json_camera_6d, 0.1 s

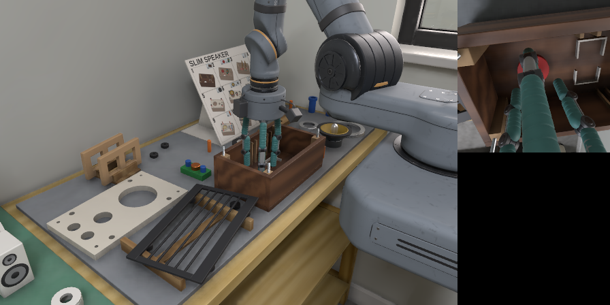R 80 31 920, 0 89 47, 4 -46 88, 62. Base. Camera 524, 0 -89 -47
{"arm": {"position": [0.080, 0.031, 0.920], "rotation": [-0.999, -0.016, 0.033, 0.037, -0.465, 0.885], "gripper": 0.062}, "base": [0.000, 0.000, 0.000]}

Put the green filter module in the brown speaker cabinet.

{"arm": {"position": [0.076, -0.013, 0.899], "rotation": [-0.998, -0.017, 0.053, 0.055, -0.465, 0.883], "gripper": 0.074}, "base": [0.000, 0.000, 0.000]}
